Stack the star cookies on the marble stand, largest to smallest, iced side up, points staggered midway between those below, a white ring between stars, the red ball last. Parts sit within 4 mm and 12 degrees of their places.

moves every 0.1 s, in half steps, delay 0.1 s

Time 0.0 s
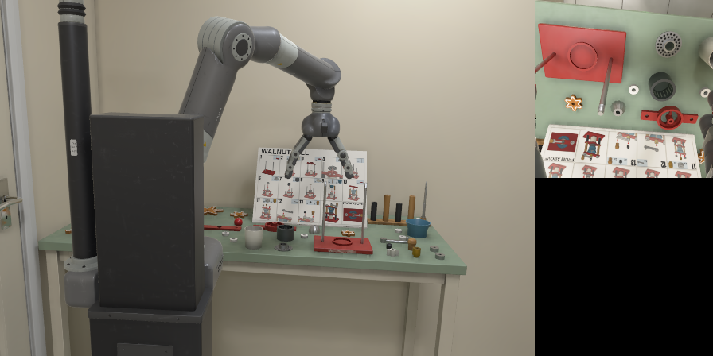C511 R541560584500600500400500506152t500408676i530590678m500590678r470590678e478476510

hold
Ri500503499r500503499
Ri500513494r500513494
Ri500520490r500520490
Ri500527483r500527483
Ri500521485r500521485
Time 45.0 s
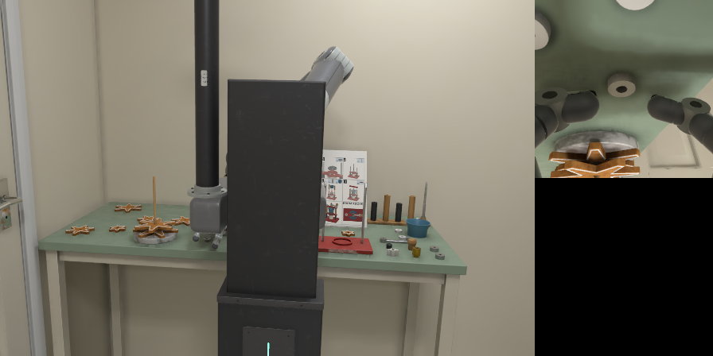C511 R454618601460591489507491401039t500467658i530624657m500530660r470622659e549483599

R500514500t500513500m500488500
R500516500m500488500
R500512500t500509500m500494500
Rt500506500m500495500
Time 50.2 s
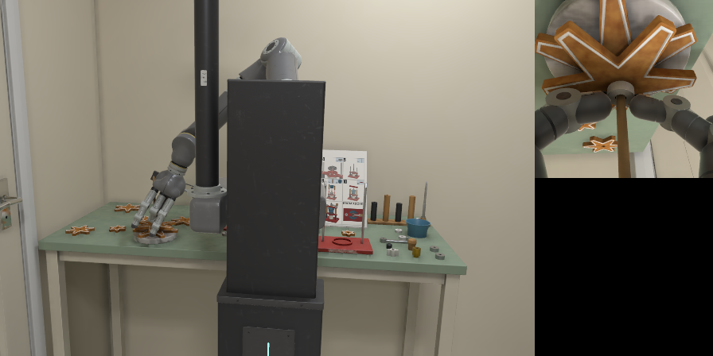C511 R410608606459591495494492400014t500478658i530594677m500515660r470594676e510477605

hold
hold
Rt500502499m500496498
R502496500t500499500m500499500
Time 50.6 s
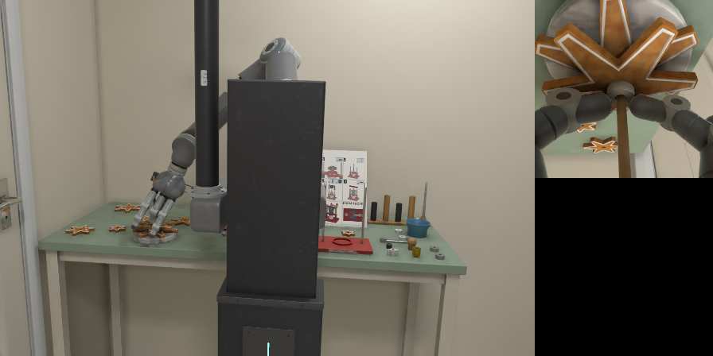C511 R410609606459591495494492400014t500478658i530594677m500515660r470594676e510477605

R513490501t500498500m500502500
R526484504t500497500m500503500
R542476510500510498500t500495500i500504498m500507500r500504498
R553470516499522496500t500494500i500516491m500510500r500514493e537460468
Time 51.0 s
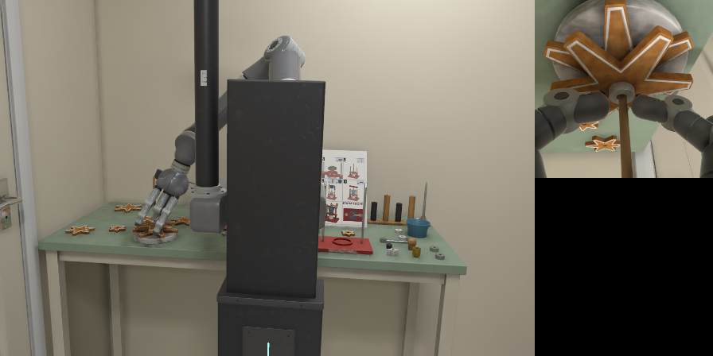C511 R414606607459591496493493401018t500475658i530594677m500517660r470594676e513476604

R558468518499532496500t500497500i500523487r500522488
R559470520497536497500i500519488r500520488
R555474523497536497500i500514490r500514490
R556478527497536497500i500505496r500509493
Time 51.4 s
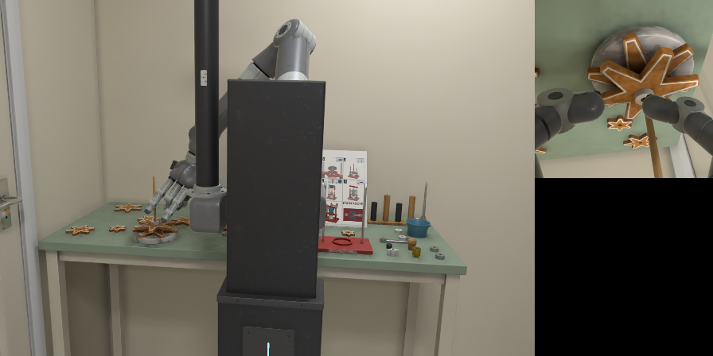C511 R427599612462592505469492405031t500472658i530616664m500526660r470617664e520465594

R557480531497538497500i500509492r500506495
R558484533497538497500i500505496
R553490538497536497500i500504496r500501499
R548496546496536499500r500503497
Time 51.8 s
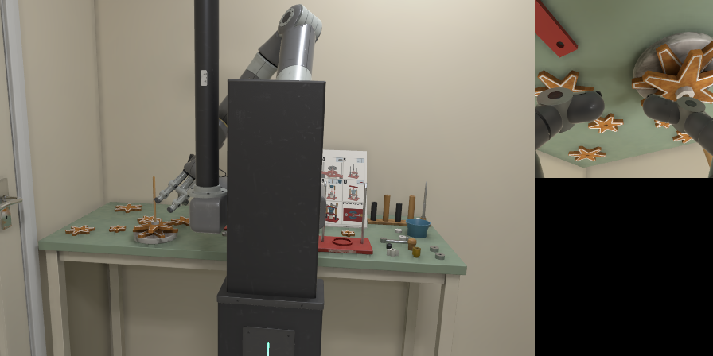C511 R440595619466593513443491419031t500472658i530623659m500526660r470622659e523457585

R540502554496538499500
R531506560497538497500
R517508562497536497500
R508512564498536499500
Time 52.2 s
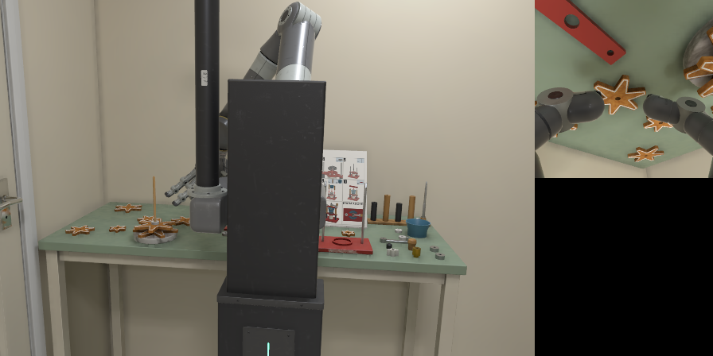C511 R448596631472594519422489439031t500472658i530625657m500526660r470622659e522455583

R500514566498538499500
R494514567498538499500
R490514566498536499500
R487514565498536499500
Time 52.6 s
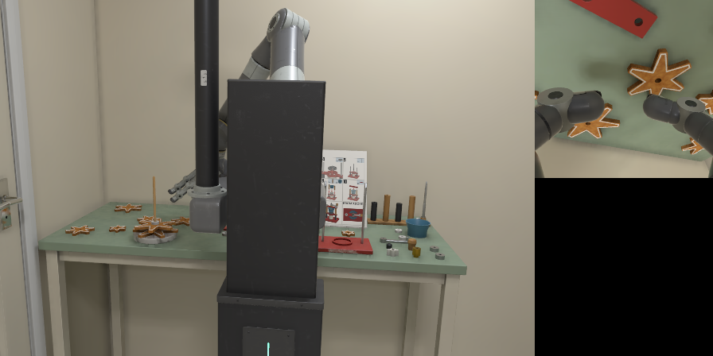C511 R448599646479595523407488464031t500472658i530625657m500526660r470622659e515459588

R485516564496538501500
R483518564496538501500
R483520564498536500500
R481522563498536500500
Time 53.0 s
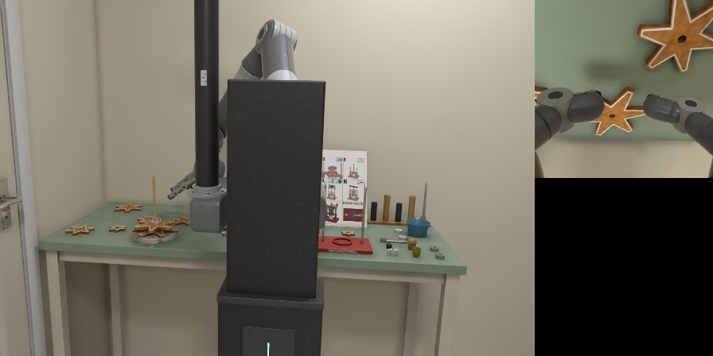C511 R445603661485596525401487493031t500472658i530625657m500526660r470622659e507466595

R480526559499536502500
R481532556499536502500
R486538551498536500500
R488544542499532502500
